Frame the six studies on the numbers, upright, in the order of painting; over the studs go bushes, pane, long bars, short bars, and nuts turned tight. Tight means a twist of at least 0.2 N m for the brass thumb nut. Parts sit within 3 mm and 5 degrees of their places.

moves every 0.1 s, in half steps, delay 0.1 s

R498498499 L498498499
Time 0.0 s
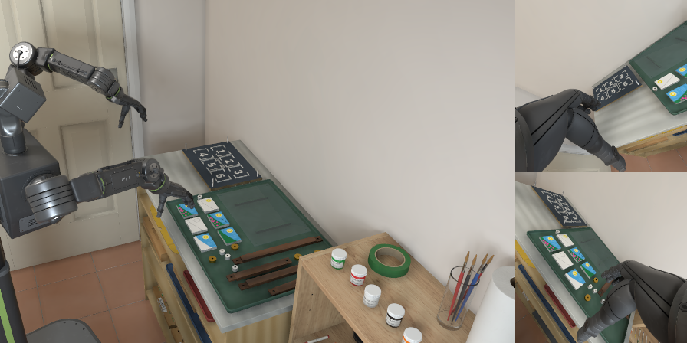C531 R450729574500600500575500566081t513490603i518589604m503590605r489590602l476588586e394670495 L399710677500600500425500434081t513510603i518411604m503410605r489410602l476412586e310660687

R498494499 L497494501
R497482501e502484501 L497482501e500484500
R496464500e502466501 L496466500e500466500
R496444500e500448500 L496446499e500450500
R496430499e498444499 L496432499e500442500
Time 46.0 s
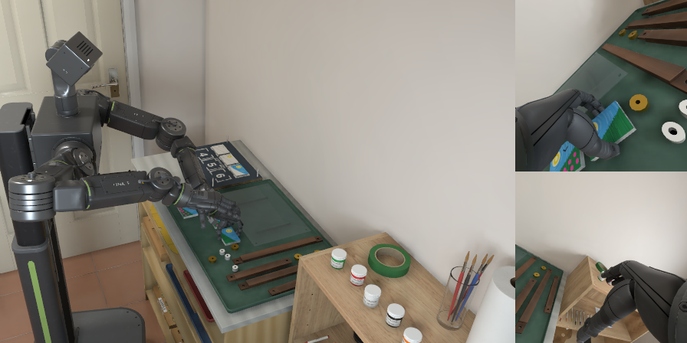C531 R488707535542591505590458511081t513490603i518589604m503590605r489590602l476588586e388663487 L492782612500600500411500455052t513494605i520429605m505429605r492466554l482467549e434714665

L497488503i500507500m500506499
L496470505r500500498l501500498e500496511
L496448509r500500498e509470516
L490442531r500500498l501500498e511448538
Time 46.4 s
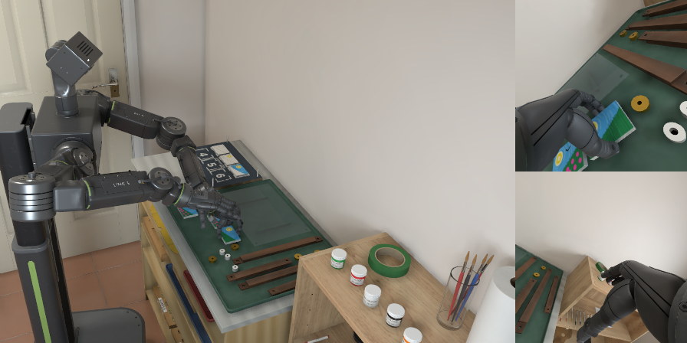C531 R488707535542591505590458511081t513490603i518589604m503590605r489590602l476588586e388663487 L491779612500600500411500455052t513493604i520429605m506429605r492467551l483467547e435713666

L484456564e513420561
L473476605499500497500r500500498l500500498e504416589
L463488640e488422620
L457484663e475416632
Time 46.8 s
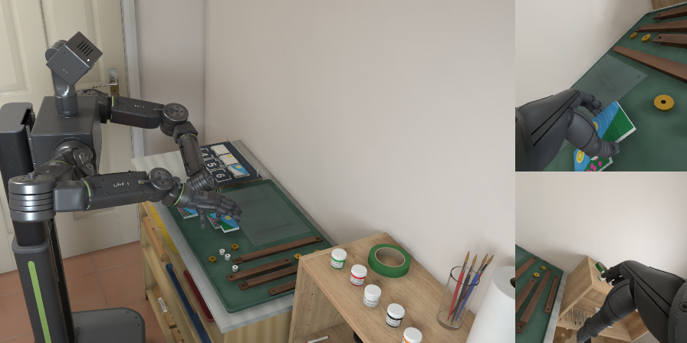C531 R488707535542591505590458511081t513490603i518589604m503590605r489590602l476588586e388663487 L489773625502600500411501455052t513493604i520429605m506429605r492467549l482467545e436701679

L452470674e459416641
L451456678500500500500r500499499l500499499e440424644
L451448678e420436647
L452456676498500499500e400462648
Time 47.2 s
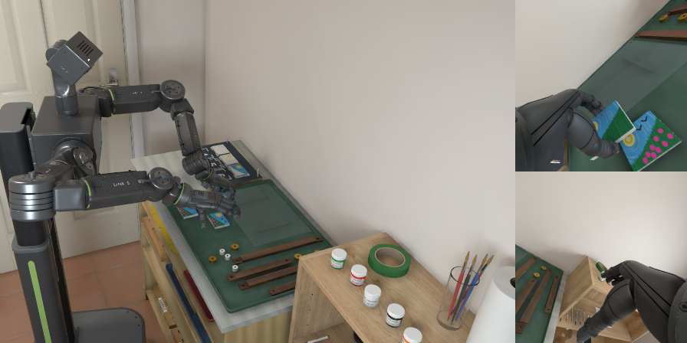C531 R488707535542591505590458511081t513490603i518589604m503590605r489590602l476588586e388663487 L482768652502600500411502455052t513493604i520429605m506429605r492466548l482466544e427689702

L452472676499498497500e390480636
L451486678r499499499l500499499e379488625
L452496676e368502614
L452498676501500498500e358514602
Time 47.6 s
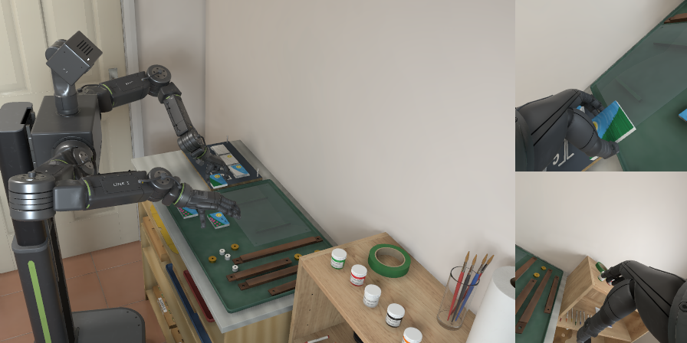C531 R488707535542591505590458511081t513490603i518589604m503590605r489590602l476588586e388663487 L474764680504600499411503454052t513493604i520429605m506429605r491465547l482465543e409686722

L452500674e355516588
L452500674499500497500r500499499e355520571
L452498674e363516555
L452500674499498497500
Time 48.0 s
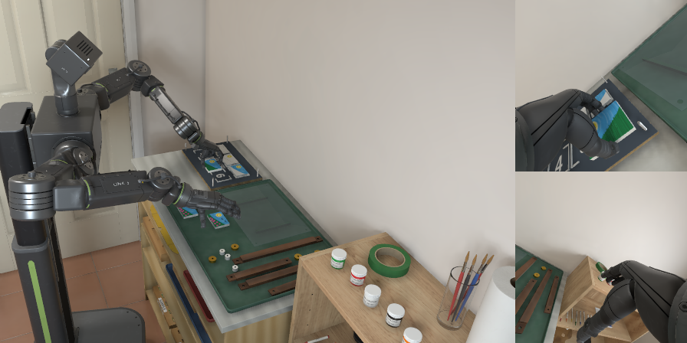C531 R488707535542591505590458511081t513490603i518589604m503590605r489590602l476588586e388663487 L467764707504600498411503455052t513493604i520429605m506429605r491465547l482465543e386689735

L452498674501498496500
L453502673
L454504671501500496500
L459522651
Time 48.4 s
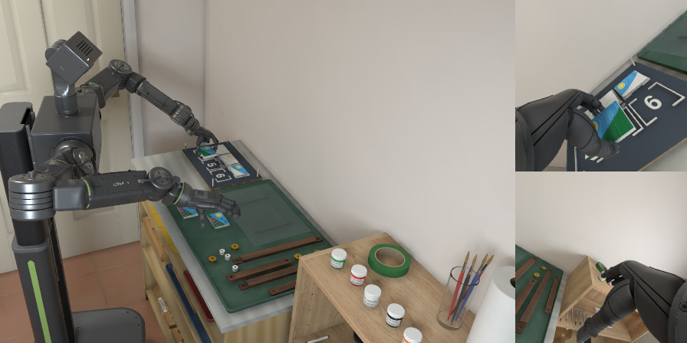C531 R488707535542591505590458511081t513490603i518589604m503590605r489590602l476588586e388663487 L460765735506600498411504454052t513493604i520429605m506429605r491464547l482465543e369691739

L467546620
L477562581
L485558544
L494542517
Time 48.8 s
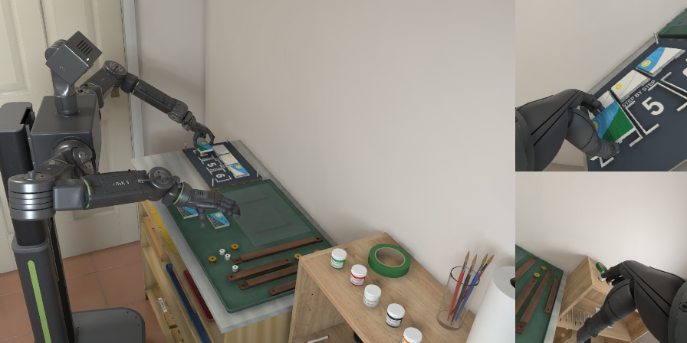C531 R488707535542591505590458511081t513490603i518589604m503590605r489590602l476588586e388663487 L456772750507600498411505454052t513493604i520429605m506429605r491464547l482465543e366692739

hold
hold
hold
L498500499
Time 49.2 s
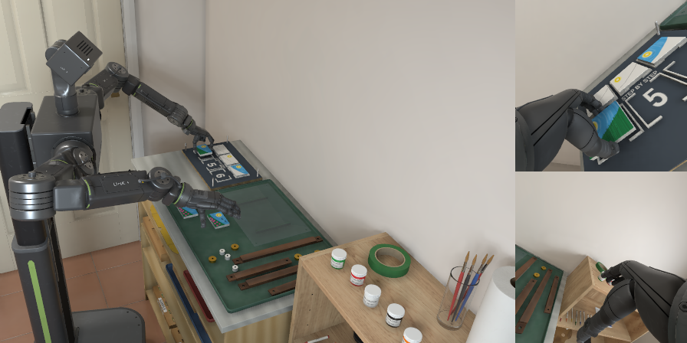C531 R488707535542591505590458511081t513490603i518589604m503590605r489590602l476588586e388663487 L455776751507600498411505454052t513493604i520429605m506429605r491464547l482465543e368694739

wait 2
L503504499496498499500
L504510500494496498500
L504514500
L501514498496498499500
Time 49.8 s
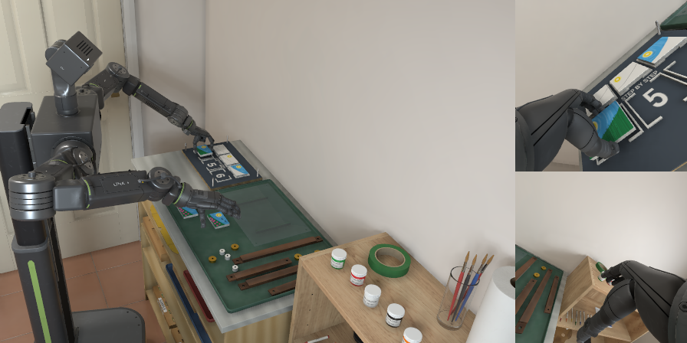C531 R488707535542591505590458511081t513490603i518589604m503590605r489590602l476588586e388663487 L456776751507600497412505454052t513493604i520429605m506429605r491464547l482465543e369694739

L497510501
L494504504
L495502502506500502500
L496502500512500502500
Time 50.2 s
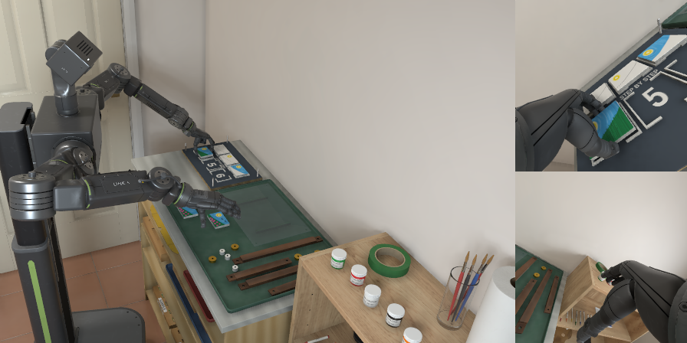C531 R488707535542591505590458511081t513490603i518589604m503590605r489590602l476588586e388663487 L456778751508600495412505453052t513493604i520429605m506429605r491464547l482465543e370694738

L495502496
hold
L496504499500498506500
L498504499495498513500
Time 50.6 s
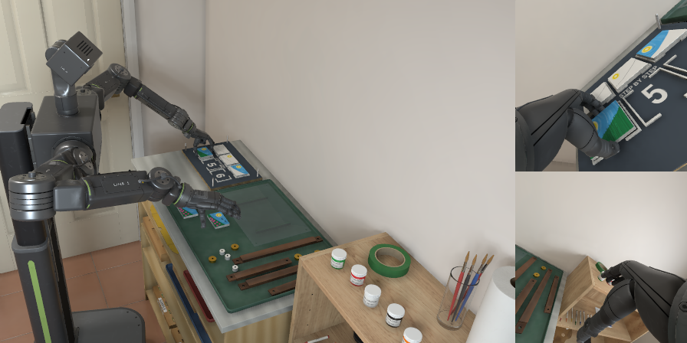C531 R488707535542591505590458511081t513490603i518589604m503590605r489590602l476588586e388663487 L456779751506600500412506453052t513493604i520429605m506429605r491464547l482465543e370695738

L500504500
hold
hold
hold
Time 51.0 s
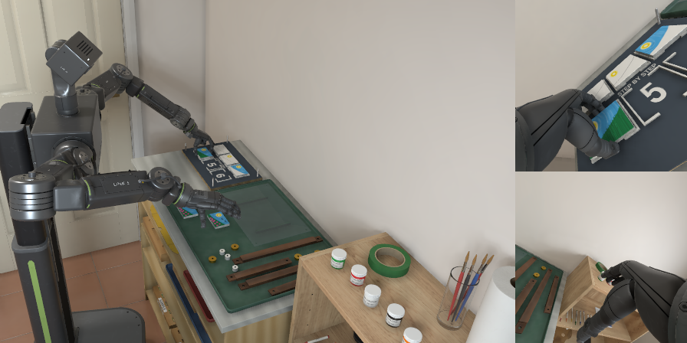C531 R488707535542591505590458511081t513490603i518589604m503590605r489590602l476588586e388663487 L456780751501600498412500452052t513493604i520429605m506429605r491464547l482465543e372694738

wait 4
L499498497
hold
hold
hold
L497494501499500497500
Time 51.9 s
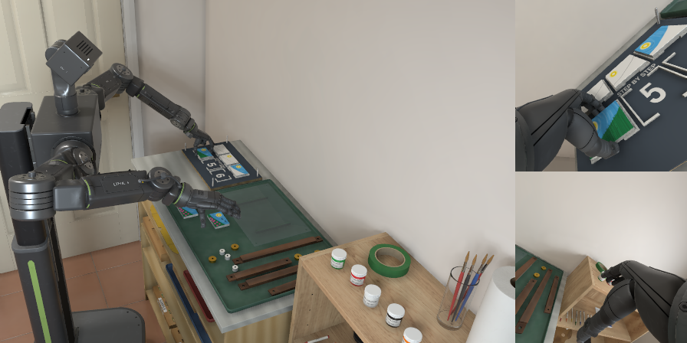C531 R488707535542591505590458511081t513490603i518589604m503590605r489590602l476588586e388663487 L456780751501600498412500452052t513493604i520429605m506429605r491464547l482465543e372694738

L495488502497500492500
L494484504497500490500
L493482506496500488500
hold
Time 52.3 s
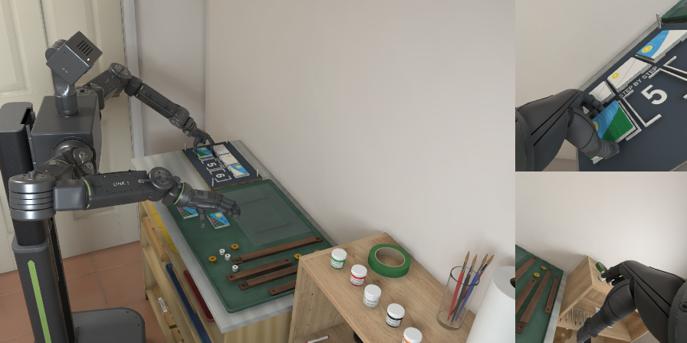C531 R488707535542591505590458511081t513490603i518589604m503590605r489590602l476588586e388663487 L456778751505600497412503452052t513493604i520429605m506429605r491464547l482465543e369694738

hold
L498496499
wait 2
L501500496
L503502493
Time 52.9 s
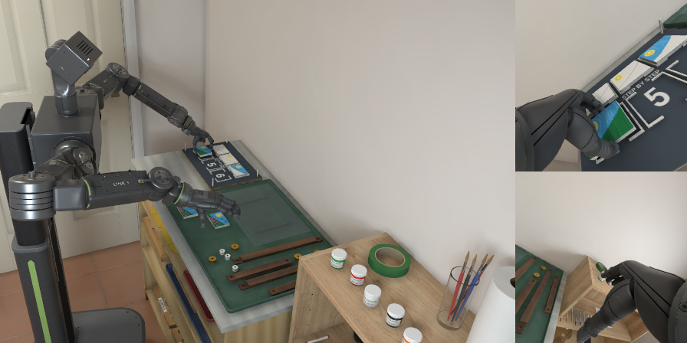C531 R488707535542591505590458511081t513490603i518589604m503590605r489590602l476588586e388663487 L455777752507600496412504452052t513493604i520429605m506429605r491464547l482465543e368694739

L503506493
L501508496
L498506499
L497504503
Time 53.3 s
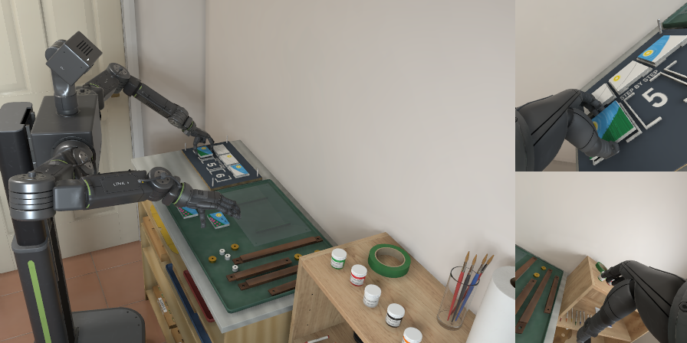C531 R488707535542591505590458511081t513490603i518589604m503590605r489590602l476588586e388663487 L456778751507600496412504452052t513493604i520429605m506429605r491464547l482465543e369695738

L495502502504500500500
L496502500511500500500
L497502497
L495502496507500503500
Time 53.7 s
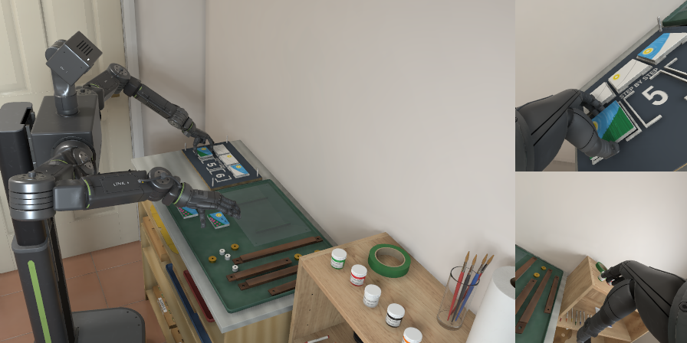C531 R488707535542591505590458511081t513490603i518589604m503590605r489590602l476588586e388663487 L456779751507600498412505452052t513493604i520429605m506429605r491464547l482465543e369695738

L496504499499500508500
L500504500495500513500m499505500
hold
L500500500497500507500
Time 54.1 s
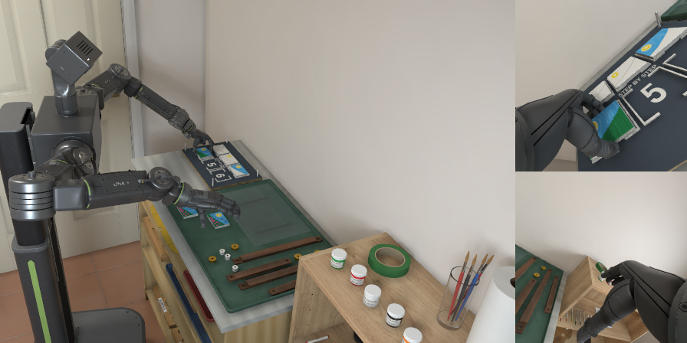C531 R488707535542591505590458511081t513490603i518589604m503590605r489590602l476588586e388663487 L456779751503600499412502453052t513493604i520429605m506428605r491464547l482465543e371695738

L498498499
hold
hold
hold
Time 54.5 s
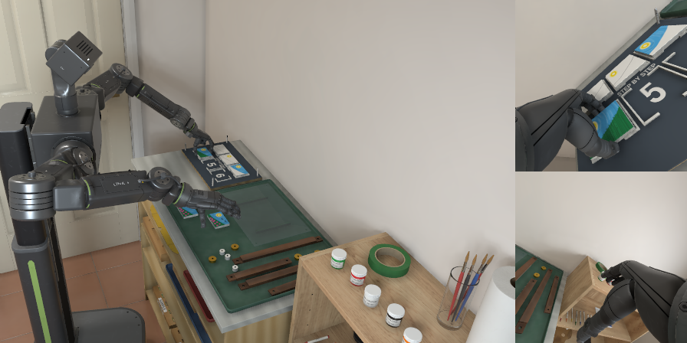C531 R488707535542591505590458511081t513490603i518589604m503590605r489590602l476588586e388663487 L455779751500600498412499453052t513494604i520429605m505428605r491464547l482465543e372694738

Lt500494500i500504500m500503500
L498500499t501500500i501500500m501500500
Lt500501500i500499500m500499500
Lt500501500i500498500m500498500
Lt500502500i500498500m499497500
Lt500503500i500497500m500496500
Lm500496500
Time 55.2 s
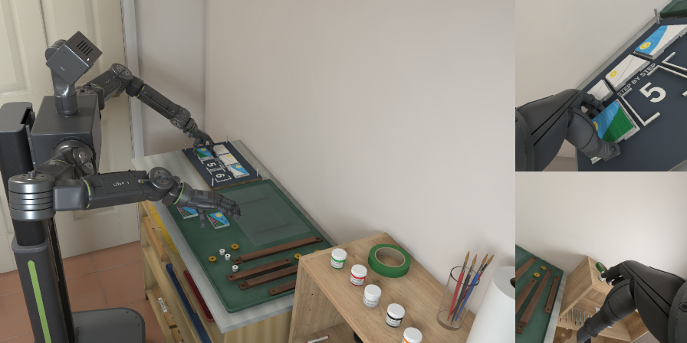C531 R488707535542591505590458511081t513490603i518589604m503590605r489590602l476588586e388663487 L455780751500600498412499452056t513496604i521427605m505427605r491464547l482465543e372694738

Lm500496500
L498494499
L498484499
L498460489r500500501l500500501
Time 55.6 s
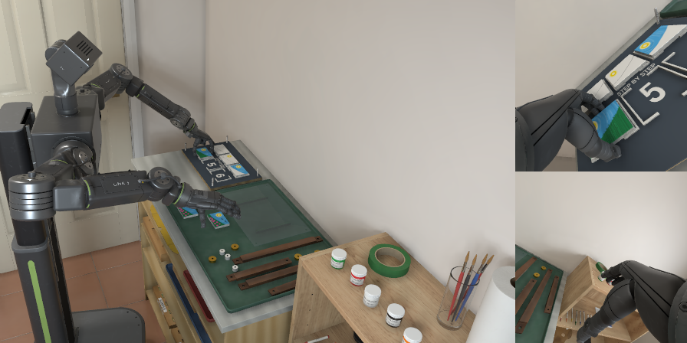C531 R488707535542591505590458511081t513490603i518589604m503590605r489590602l476588586e388663487 L455779751500600498412499452061t513498604i521425605m505422605r491464547l482465543e371694738

L498430471m500501500l500501503
L497416437m500502500r500500504l500501502
L493422395t499499500r500501503l501502504
L491444357500502500500r500502506l500501502
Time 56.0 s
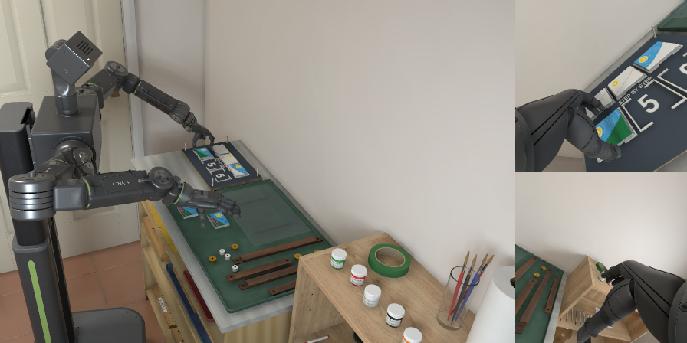C531 R488707535542591505590458511081t513490603i518589604m503590605r489590602l476588586e388663487 L455768743500600498412499452061t513498604i521425605m505424605r491465550l482466545e366692739

L490468331r500501504
L490484319r500501504l500500501e546496496
R498500499 L488494313500502500500
L489498311l501500501
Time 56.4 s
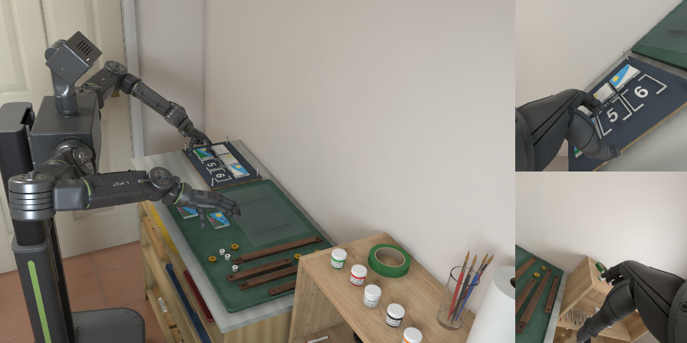C531 R488707535542591505590458511081t513490603i518589604m503590605r489590602l476588586e388663487 L454764717500600499412500453060t512497604i521425605m505424605r492467555l482467547e370692738

L488500313500502500500l500500501
L488500313l500500501e630510462
L490500314500502500500l500500501e647508445
L490498314l500500501e668492419
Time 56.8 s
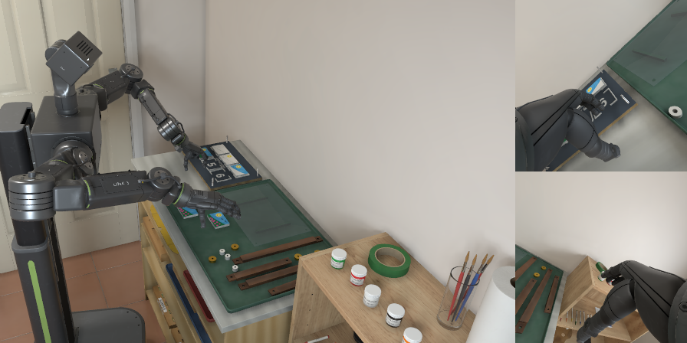C531 R488707535542591505590458511081t513490603i518589604m503590605r489590602l476588586e388663487 L453764687500600499411500454060t512497604i521425605m505424605r492467555l482467549e389693734

L489498311499502502500e687454381
L487508322l501500501e688432350
L485526338502502501500e671436328
L487544373e631460338
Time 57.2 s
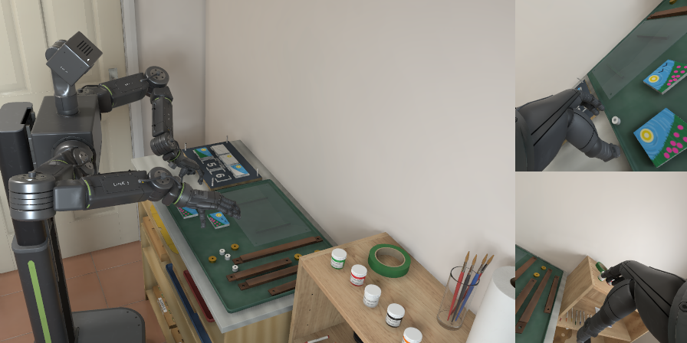C531 R488707535542591505590458511081t513490603i518589604m503590605r489590602l476588586e388663487 L452766659500600499411500454060t512497604i521425605m505424605r492467555l482467550e418686714

L491552413e588482371
L493544452e550494414
hold
L498512495
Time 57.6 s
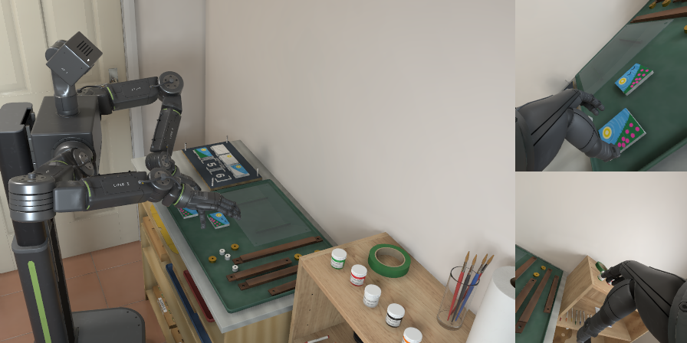C531 R488707535542591505590458511081t513490603i518589604m503590605r489590602l476588586e388663487 L451773647500600500411500455060t512497604i521425605m505424605r492467555l482467550e430684697

hold
hold
hold
L497508501
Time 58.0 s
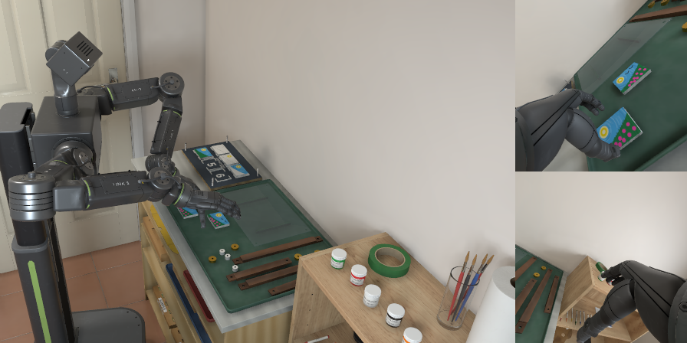C531 R488707535542591505590458511081t513490603i518589604m503590605r489590602l476588586e388663487 L451773647500600500411500455060t512497604i521425605m505424605r492467555l482467550e430684696

L497516501
L497530501
L497538501
L497540501
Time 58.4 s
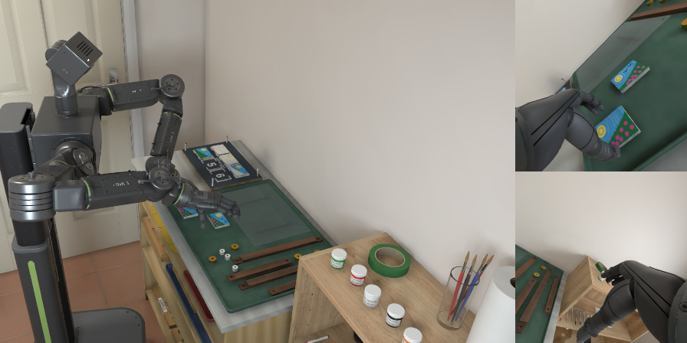C531 R488707535542591505590458511081t513490603i518589604m503590605r489590602l476588586e388663487 L451777647500600500411500455060t512497604i521425605m505424605r492467555l482467550e431687695

L497534501
L497522501
hold
hold
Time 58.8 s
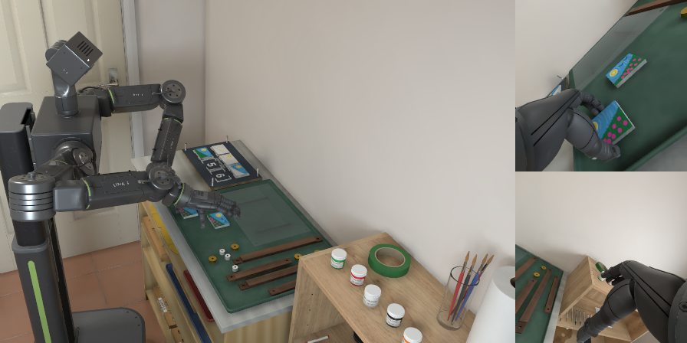C531 R488707535542591505590458511081t513490603i518589604m503590605r489590602l476588586e388663487 L451782647500600500411500455060t512497604i521425605m505424605r492467555l482467550e431691695

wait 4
L499500504e501496498
Le501496496
hold
hold
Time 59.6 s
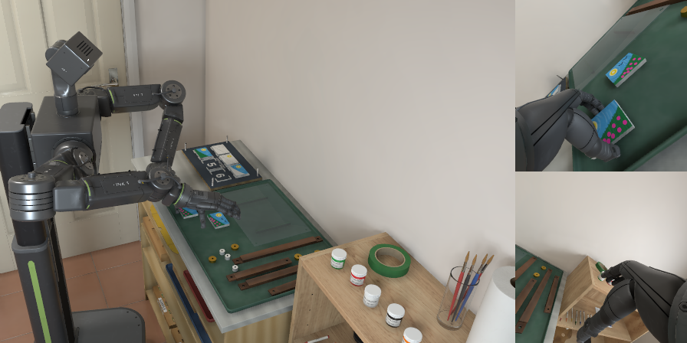C531 R488707535542591505590458511081t513490603i518589604m503590605r489590602l476588586e388663487 L451782647500600500411500455060t512497604i521425605m505424605r492467555l482467550e431690695

L497498503
hold
hold
Lt500494500i499505500m500505500
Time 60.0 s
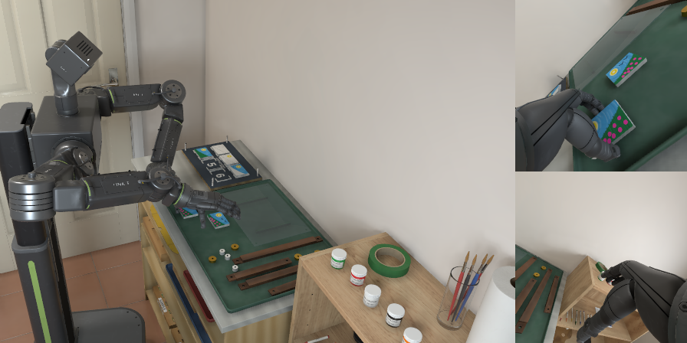C531 R488707535542591505590458511081t513490603i518589604m503590605r489590602l476588586e388663487 L451782647500600500411500455060t512497604i521425605m505424605r492467555l482467550e431690695

hold
Lt500494500m500505500
Lt500499500i500500499m500501500
Lt500494500i500502500m500502500
Lt501489500i500505500m500504499r500500498l500500498
Lt501486499i500506500m500506499
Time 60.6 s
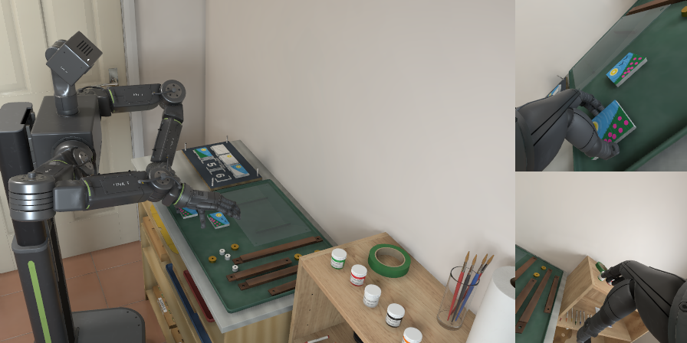C531 R488707535542591505590458511081t513490603i518589604m503590605r489590602l476588586e388663487 L451782647500600500411500455052t512493604i520428605m505428605r492467554l482467549e431690695

Lr500500497
L499496502i499507500m500507499l501500498
L499488502r500500498
L499468504r500500498l500500498
L499442508
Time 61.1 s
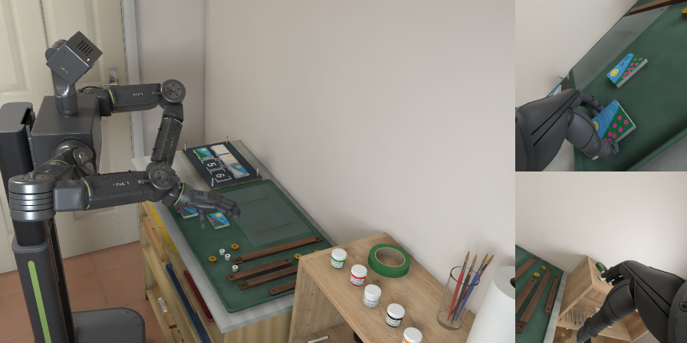C531 R488707535542591505590458511081t513490603i518589604m503590605r489590602l476588586e388663487 L451780647500600500411500455052t513493604i520428605m505428605r492467551l483467546e431689695

L504424529t500487499i500507500r500500498l500500498e477434538
L511418562499500497500e456422565
L517430601e431428589
L523446635499500497500r500499498l500499499e405444614
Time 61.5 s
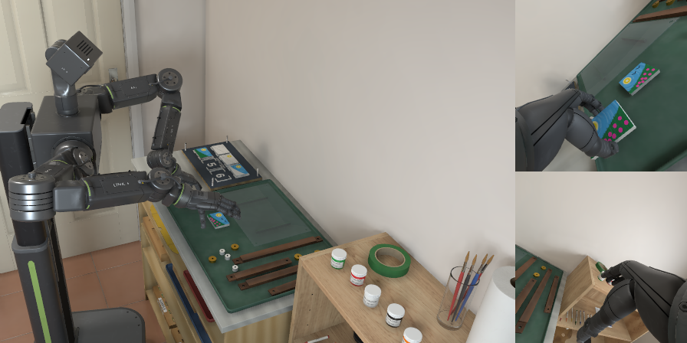C531 R488707535542591505590458511081t513490603i518589604m503590605r489590602l476588586e388663487 L453769655501600500411501455051t512493604i520428605m505428605r492467550l482467544e425678704

L527464658499498497500e377482635
L529480670498500495500e354526641
L530492674e343556630
L529498676500500494500e341574608
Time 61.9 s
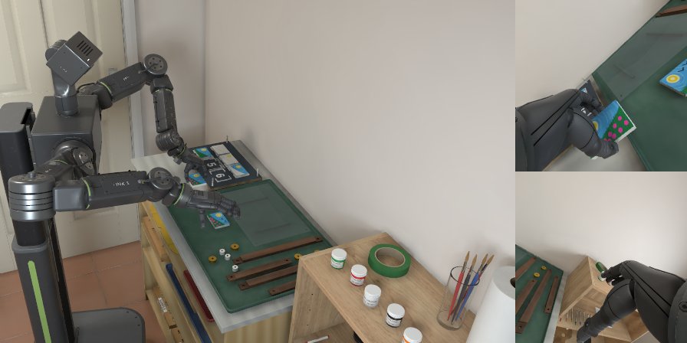C531 R488707535542591505590458511081t513490603i518589604m503590605r489590602l476588586e388663487 L457764680502600498411501455051t512492604i520429605m505428605r492466548l482466544e404679725

L528500678e351574582
L527500680500498494500t501487499r500499499l500499499e368562559
L528502678
L528506673500498494500
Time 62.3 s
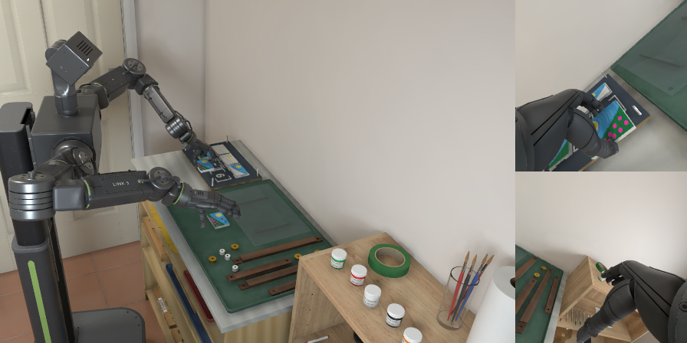C531 R488707535542591505590458511081t513490603i518589604m503590605r489590602l476588586e388663487 L462764704504600498411503455051t512492604i520429605m505428605r492466548l482465543e387687735

L526522651
L519548619r499499500
L513562578e508532497
L506560541e512528496
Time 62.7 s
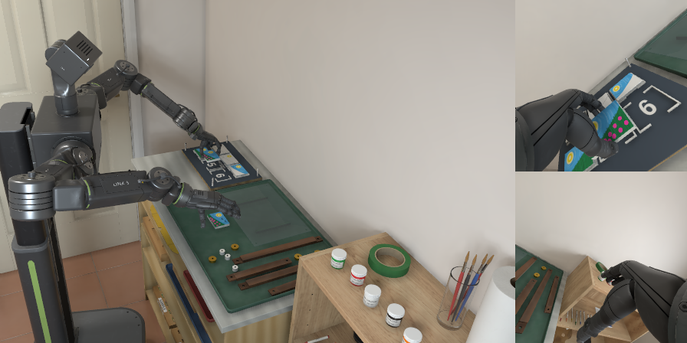C531 R488707535542591505590458511081t513490603i518589604m503590605r489590602l476588586e388663487 L466770729506600498411504454051t512492604i520429605m505428605r491465547l482465543e378691737

L502542516
L499522502
hold
hold
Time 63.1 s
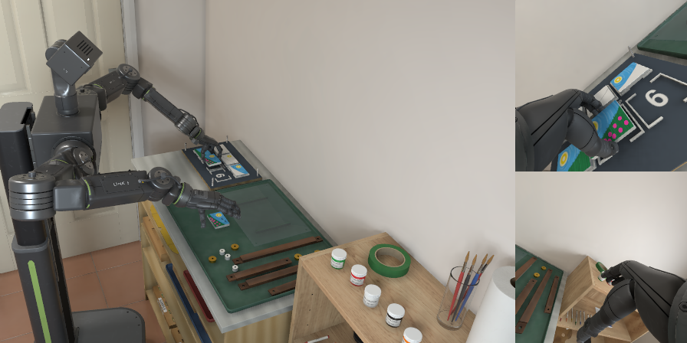C531 R488707535542591505590458511081t513490603i518589604m503590605r489590602l476588586e388663487 L466776731506600498411505454051t512493604i520429605m505428605r491464547l482465543e379694737

L498500499
hold
L500500500
L501506498498500499500
L501510498
L501514498
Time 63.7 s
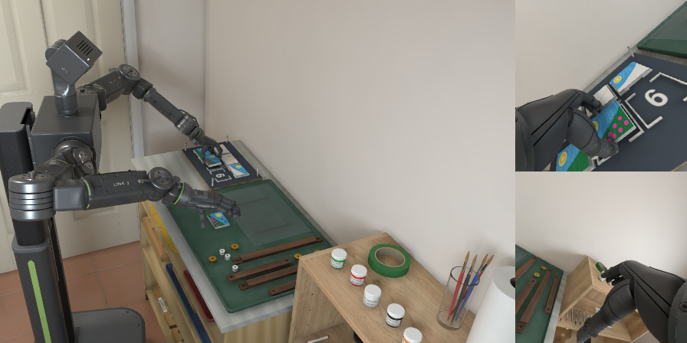C531 R488707535542591505590458511081t513490603i518589604m503590605r489590602l476588586e388663487 L466776730506600498411505454051t512493604i520429605m505428605r491464547l482465543e380695737

L501512498
L497508501
L497504503500498500500
L495504502506498502500
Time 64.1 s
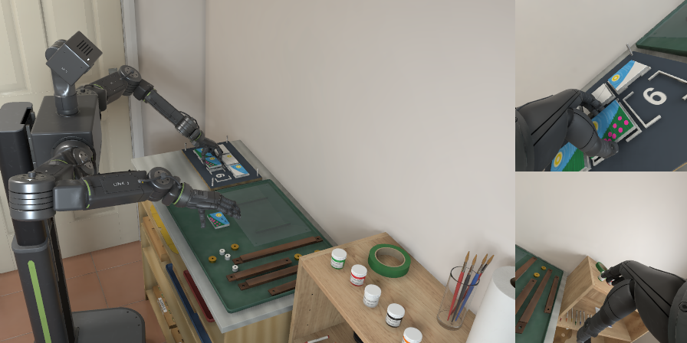C531 R488707535542591505590458511081t513490603i518589604m503590605r489590602l476588586e388663487 L467778730507600497411505454051t512493604i520429605m505428605r491464547l482465543e381695736

L496502500510498502500
L497502497510500502500
L495500496
L497502497500500506500
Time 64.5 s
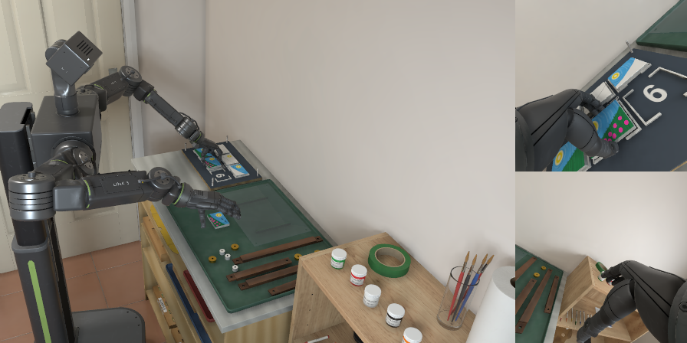C531 R488707535542591505590458511081t513490603i518589604m503590605r489590602l476588586e388663487 L466779731506600501412505453051t512492604i520428605m505428605r491464547l482465543e381696736

L500504500495500513500
hold
L500502500496500509500
hold
